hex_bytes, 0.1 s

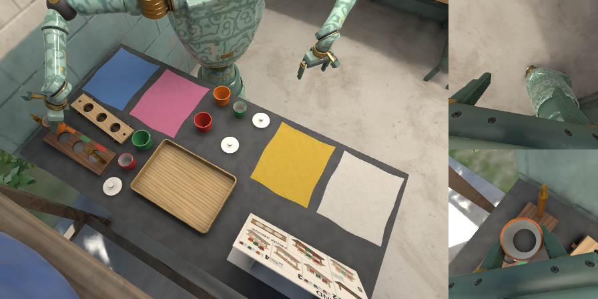R -698 890 496, -54 82 -19, -32 0 95, 58. L 372 950 775, 0 100 0, -93 0 -36, 110. Base. Camera 1035, -2 92 39, 100 2 0

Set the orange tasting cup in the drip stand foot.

7E981B8CB800800800804800800800800800800000800800800
